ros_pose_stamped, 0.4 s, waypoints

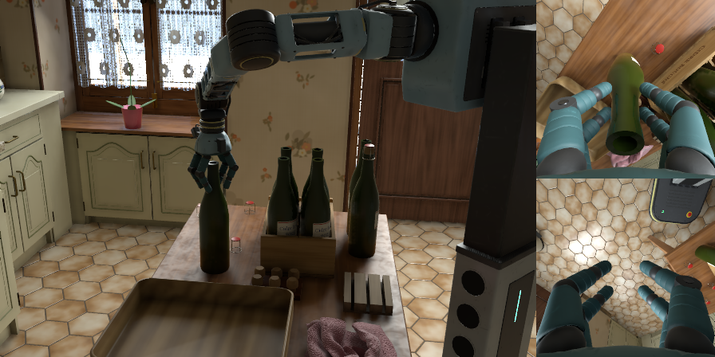R 308 -440 393, 0 0 -100, -10 99 0, 33, tips 19 -25 131, 19 25 131, -19 25 131, -19 -25 131. L 429 422 235, 0 0 -100, -3 -100 0, 33, tips 18 24 131, 19 -24 131, -19 -25 131, -19 25 131. Base. Camera -685 1125 724, 74 -58 -34, -61 -79 1
right_pose: {position: {x: 0.3078, y: -0.4396, z: 0.3934}, orientation: {x: -0.051, y: 0.999, z: 0.001, w: 0.002}}
right_gripper: {position: 0.0332}
right_thumb: {thumb_x: 0.0188, thumb_y: -0.0246, thumb_z: 0.1311}
right_index: {index_x: 0.0186, index_y: 0.0249, index_z: 0.1310}
right_middle: {middle_x: -0.0186, middle_y: 0.0247, middle_z: 0.1310}
right_ring: {ring_x: -0.0186, ring_y: -0.0248, ring_z: 0.1309}
left_pose: {position: {x: 0.4289, y: 0.4218, z: 0.2347}, orientation: {x: 1.000, y: -0.015, z: -0.002, w: 0.000}}
left_gripper: {position: 0.0327}
left_thumb: {thumb_x: 0.0184, thumb_y: 0.0244, thumb_z: 0.1309}
left_index: {index_x: 0.0186, index_y: -0.0244, index_z: 0.1309}
left_middle: {middle_x: -0.0186, middle_y: -0.0252, middle_z: 0.1306}
left_ring: {ring_x: -0.0186, ring_y: 0.0247, ring_z: 0.1313}
base: {forward: 0.0000, left: 0.0000, turn_left: 0.000}

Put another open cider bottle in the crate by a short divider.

right_gripper: {position: 0.0329}
right_thumb: {thumb_x: 0.0189, thumb_y: -0.0254, thumb_z: 0.1312}
right_index: {index_x: 0.0186, index_y: 0.0252, index_z: 0.1308}
right_middle: {middle_x: -0.0186, middle_y: 0.0253, middle_z: 0.1306}
right_ring: {ring_x: -0.0186, ring_y: -0.0253, ring_z: 0.1309}
left_pose: {position: {x: 0.4293, y: 0.4217, z: 0.2329}, orientation: {x: 1.000, y: -0.015, z: -0.001, w: 0.001}}
left_gripper: {position: 0.0238}
left_thumb: {thumb_x: 0.0184, thumb_y: 0.0204, thumb_z: 0.1309}
left_index: {index_x: 0.0186, index_y: -0.0194, index_z: 0.1309}
left_middle: {middle_x: -0.0186, middle_y: -0.0212, middle_z: 0.1306}
left_ring: {ring_x: -0.0186, ring_y: 0.0187, ring_z: 0.1303}
base: {forward: 0.0000, left: -0.0001, turn_left: 0.000}
